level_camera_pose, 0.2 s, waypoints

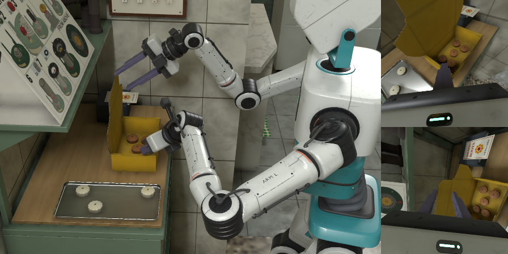R -186 711 1336, -81 59 2, 59 81 -2, 50. L -112 867 1180, -49 71 51, 72 0 69, 0. Base. Camera 964, 2 55 83, 100 -3 0
R454678584419559502559581498050 L472717545451571551572500569000 B500500500

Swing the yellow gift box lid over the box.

R447684584414550502550586499050 L472719545451571551572500569000 B499500500
